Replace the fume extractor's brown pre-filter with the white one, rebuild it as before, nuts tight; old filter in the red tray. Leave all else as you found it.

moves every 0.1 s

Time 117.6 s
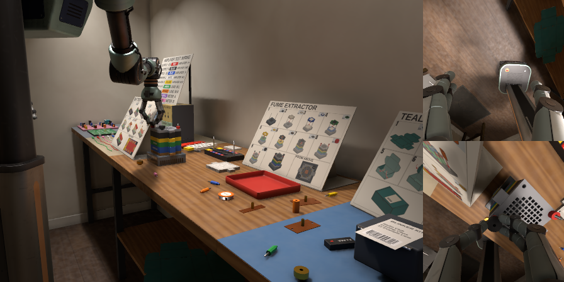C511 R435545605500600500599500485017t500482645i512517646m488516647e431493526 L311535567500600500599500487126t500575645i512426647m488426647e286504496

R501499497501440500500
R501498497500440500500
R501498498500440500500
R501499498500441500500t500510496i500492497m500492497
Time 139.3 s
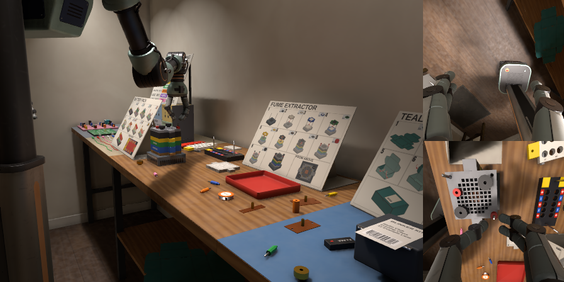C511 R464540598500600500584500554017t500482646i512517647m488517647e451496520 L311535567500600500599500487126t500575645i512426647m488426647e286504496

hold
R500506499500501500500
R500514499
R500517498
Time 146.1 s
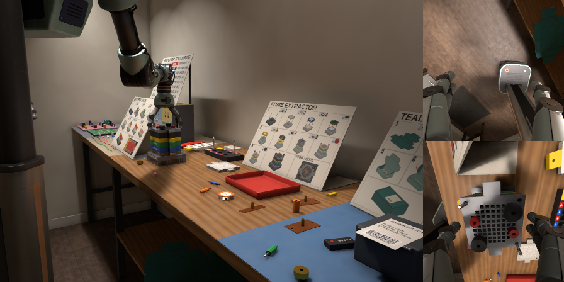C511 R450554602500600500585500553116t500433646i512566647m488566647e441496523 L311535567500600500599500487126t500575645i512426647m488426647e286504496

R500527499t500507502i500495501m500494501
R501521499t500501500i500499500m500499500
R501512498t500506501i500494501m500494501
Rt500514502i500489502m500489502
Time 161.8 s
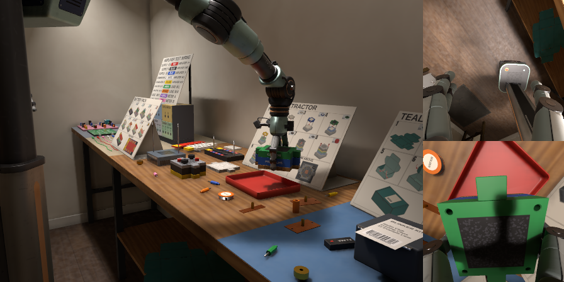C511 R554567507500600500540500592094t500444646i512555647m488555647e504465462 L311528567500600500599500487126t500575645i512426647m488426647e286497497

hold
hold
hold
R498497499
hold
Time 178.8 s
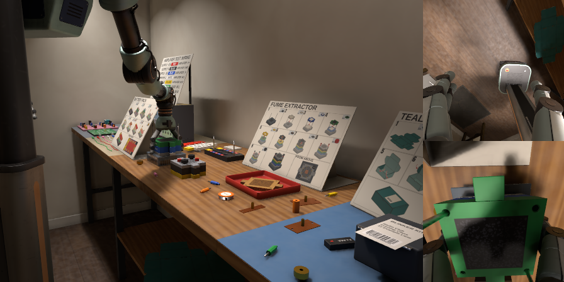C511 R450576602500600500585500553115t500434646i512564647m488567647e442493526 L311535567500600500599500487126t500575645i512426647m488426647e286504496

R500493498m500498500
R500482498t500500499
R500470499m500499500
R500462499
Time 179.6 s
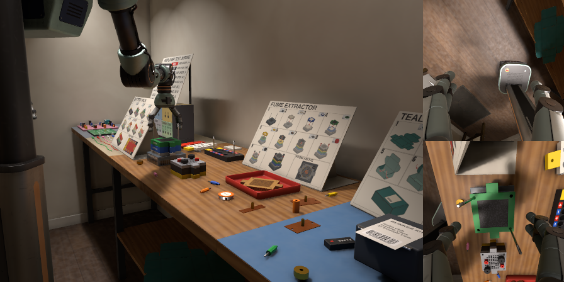C511 R450550602500600501585500553114t500434645i512564647m488565647e441496522 L311535567500600500599500487126t500575645i512426647m488426647e286504496

R502464495t500497500i500504499m500503500
R506475488
R513486477t500498500
R519494466i500501500
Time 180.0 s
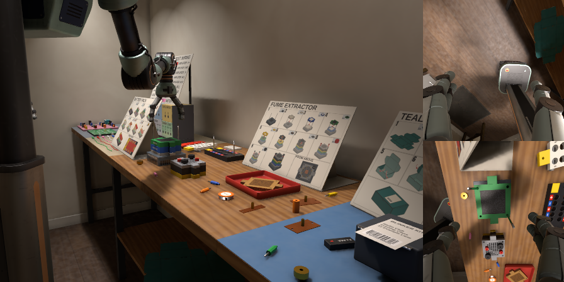C511 R453541597500600501585499553119t500431645i512568646m488568647e443498519 L311535567500600500599500487126t500575645i512426647m488426647e286504496

R523500458
R525504454
R525510454499501500500
R525516456
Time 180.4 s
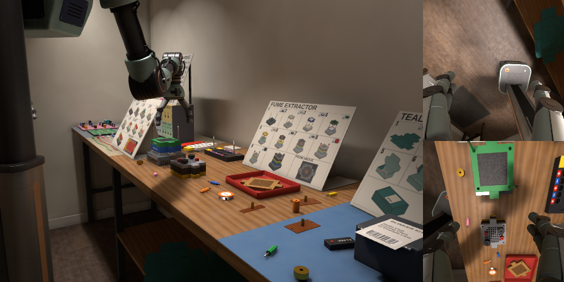C511 R464543577500600500585500552120t500431646i512568646m488568647e452504503 L311535567500600500599500487126t500575645i512426647m488426647e286504496

R524522458
R522526460
R520528463
R520530463
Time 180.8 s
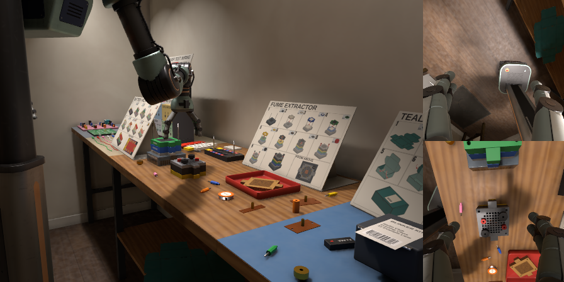C511 R473555561500600500585500552120t500431646i512568647m488568647e464505485 L311535567500600500599500487126t500575645i512426647m488426647e286504496

R517529469
R512526477
R507519487
R503509494
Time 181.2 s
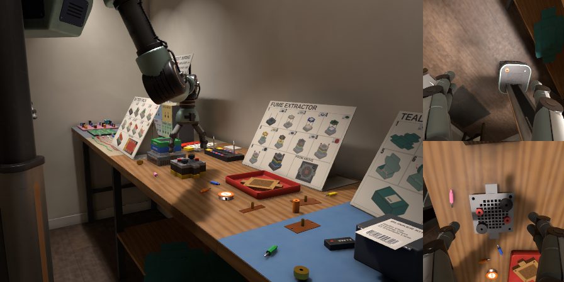C511 R478565553500600500585500552120t500431646i512568647m488568647e469504474 L311535567500600500599500487126t500575645i512426647m488426647e286504497

hold
hold
hold
hold
R498505499t500497500i500503500m500502500
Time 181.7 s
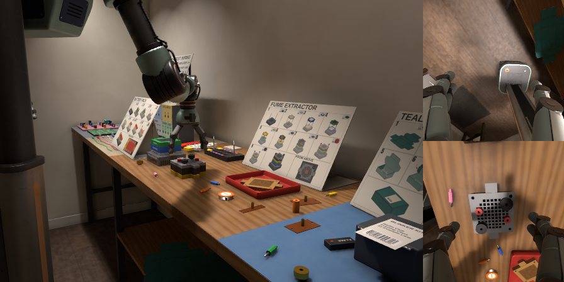C511 R478565553500600500585500552120t500431646i512568647m488568647e469504474 L311535567500600500599500487126t500575645i512426647m488426647e286504497

R496511498t500503500i500497500m500497500
R496518498t500507501i500495501m500495501
R498523499t500504500i500497500m500497500
R500529499t500506501i500495501m500495501
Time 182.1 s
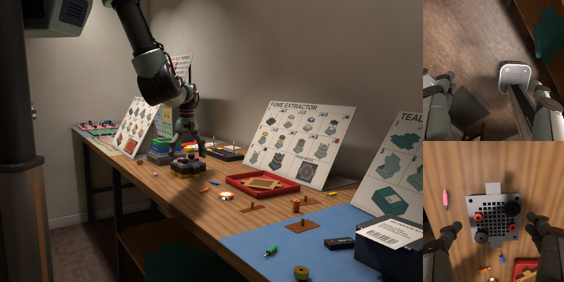C511 R477573553500600500585500552113t500435646i512565647m488565647e466505474 L311535567500600500599500487126t500575645i512426647m488426647e286504497

R500533499t500514502i500489502m500489502
R500531499t500501500i500497500m500498500
R499524500t500494499i500503499m500504499
R500513499t500490498i500507498
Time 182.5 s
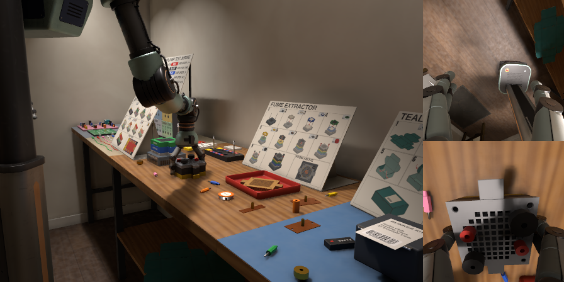C511 R477586553500600500585500552108t500437647i512562647m488563647e462507477 L311535567500600500599500487126t500575645i512426647m488426647e286504497

Rt500495499i500505499
hold
Rt500507500i500495500m500496500
Rt500513500i500488500m500489500
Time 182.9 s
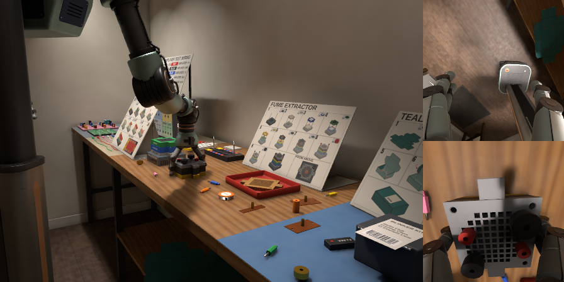C511 R477586553500600500585500552108t500437646i512563647m488563647e461507477 L311535567500600500599500487126t500575645i512426647m488426647e286504497

Ri500488500m500489500
Rt500499500i500499500m500499500
Rt500505501i500495501m500496501
Rt500516501i500489502m500490502
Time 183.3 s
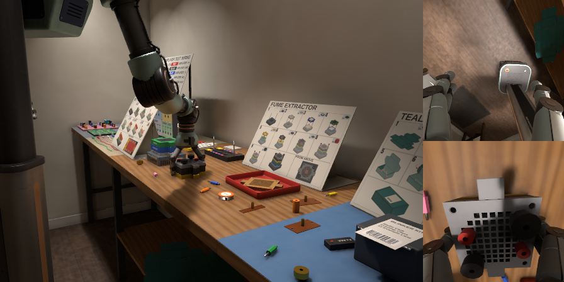C511 R477586553500600500585500552096t500443646i512556647m488556647e461507477 L311535567500600500599500487126t500575645i512426647m488426647e286504497

R500498499t500524500i500482501m500482501
R500490499i500482501
R500480500t500522499i500480500m500481500
R500467500
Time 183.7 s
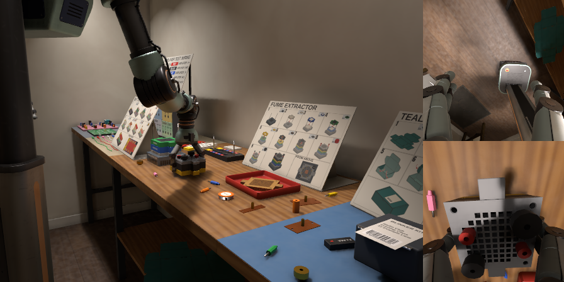C511 R477581553500600500585500552092t500445646i512555647m488555647e462506476 L311535567500600500599500487126t500575645i512426647m488426647e286504497

R499456500i500481500m500482500
R498449501
R497446505
R494448511
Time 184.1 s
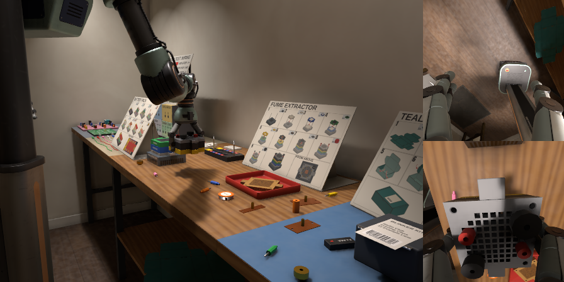C511 R476560554500600500585500552092t500445646i512555647m488555647e468504474 L311535567500600500599500487126t500575645i512426647m488426647e286504497

R491450517
R486455524
R482460532
R478470538
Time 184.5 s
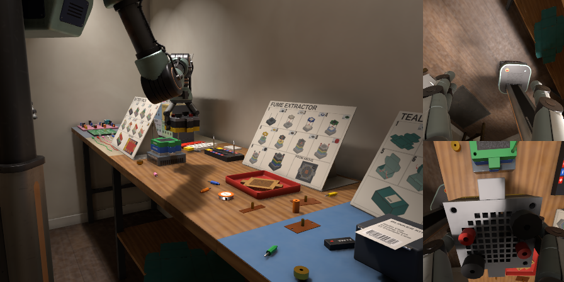C511 R470543565500600500585500552092t500445646i512555647m488555647e465505486 L311535567500600500599500487126t500575645i512426647m488426647e286504497

R476478542
R475486545
R475492545
R476497543
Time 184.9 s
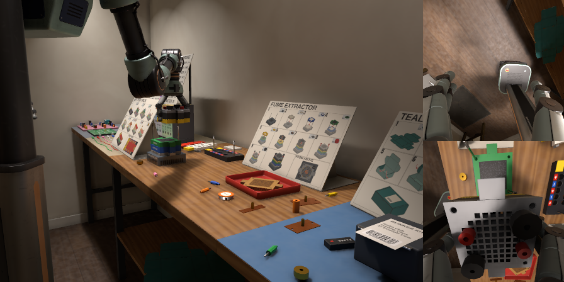C511 R460539585500600499585500552092t500445646i512555647m488555647e451503507 L311535567500600500599500487126t500575645i512426647m488426647e286504496

R479500538
R483500529501499500500
R487499521
R494498511
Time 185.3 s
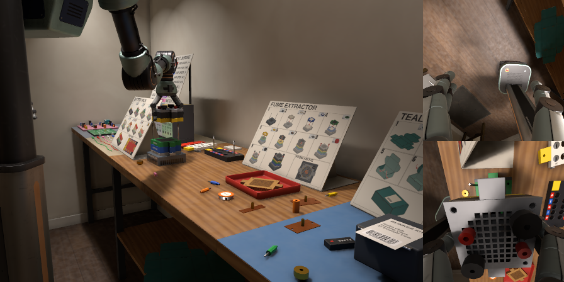C511 R453540596500600500585500553092t500445646i512555647m488555647e443498518 L311535567500600500599500487126t500575645i512426647m488426647e286504496

R499498503
hold
hold
R496500506501501500500
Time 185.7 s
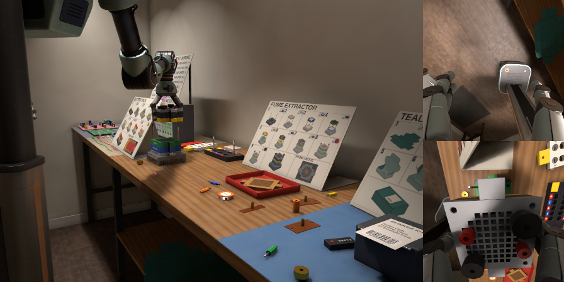C511 R453540597500600500585500553092t500445646i512555647m488555647e443498519 L311535567500600500599500487126t500575645i512426647m488426647e286504496

R492502513
R492502512
R495502507
R498502502
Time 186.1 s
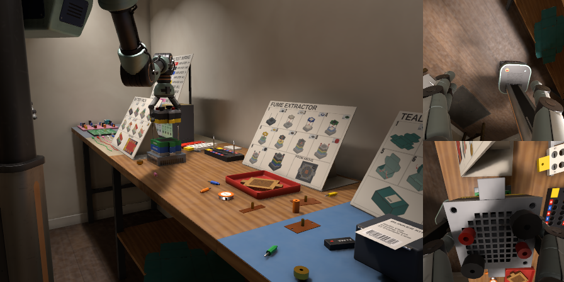C511 R450542602500600500585500552092t500445646i512555647m488555647e441495523 L311535567500600500599500487126t500575645i512426647m488426647e286504496

R500503499
R501504497
R500505498
R500503499
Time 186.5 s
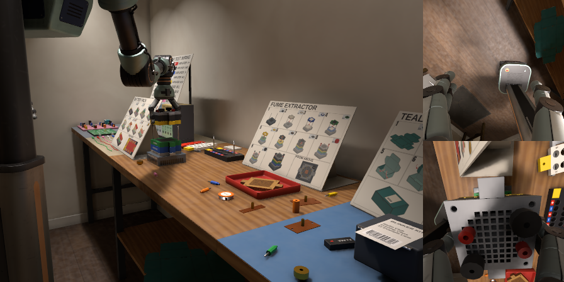C511 R450544602500600501585499552092t500445646i512555647m488555647e441495523 L311535567500600500599500487126t500575645i512426647m488426647e286504496

hold
hold
hold
R501506498
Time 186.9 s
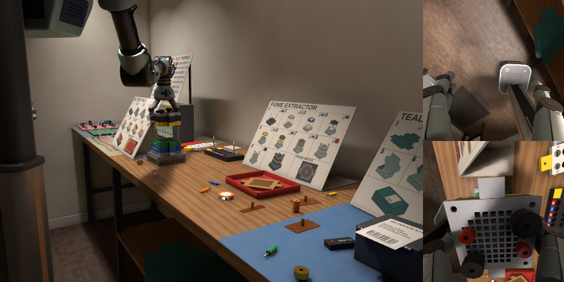C511 R450545602500600501585500552092t500445646i512555647m488555647e440496523 L311535567500600500599500487126t500575645i512426647m488426647e286504496

R500515498
R500523498
R500527499
R501525499
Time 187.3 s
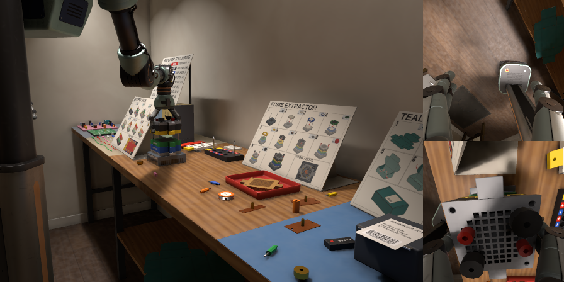C511 R450555602500600500585500552092t500445646i512555647m488555647e441496522 L311535567500600500599500487126t500575645i512426647m488426647e286504496

R501520499
R501513499
R500509499
R500504498
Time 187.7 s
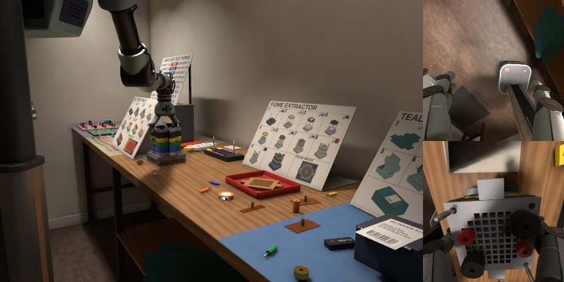C511 R450561602500600500585500552092t500445646i512555647m488555647e441496522 L311535567500600500599500487126t500575645i512426647m488426647e286504496

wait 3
R500500499t500511501i500491501m500491501
Rt500499500i500500501m500500501
Rt500499500i500501500m500501500
Rt500498500i500502500m500502500
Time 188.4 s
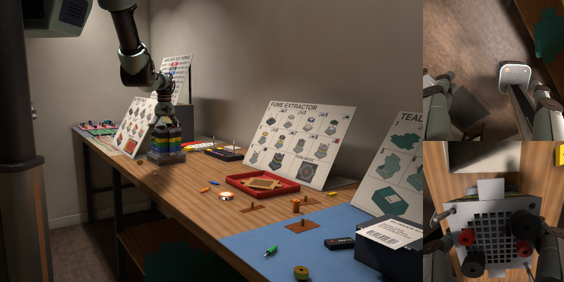C511 R450561602500600501585500552096t500443646i512557647m488557647e441496522 L311535567500600500599500487126t500575645i512426647m488426647e286504496

Rt500497500i500503500m500503500
Rt500491500i500508500m500508500
hold
hold
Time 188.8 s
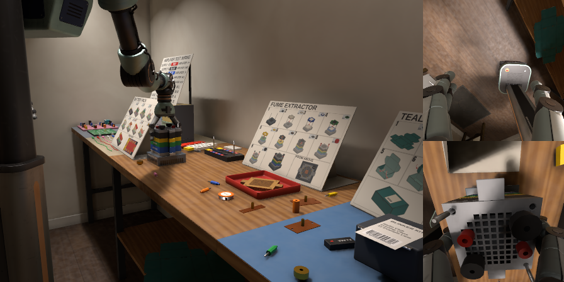C511 R450562602500600501585500552110t500436646i512563647m488563647e441496522 L311535567500600500599500487126t500575645i512426647m488426647e286504496

Rm500502499
hold
R501491499
R501477499
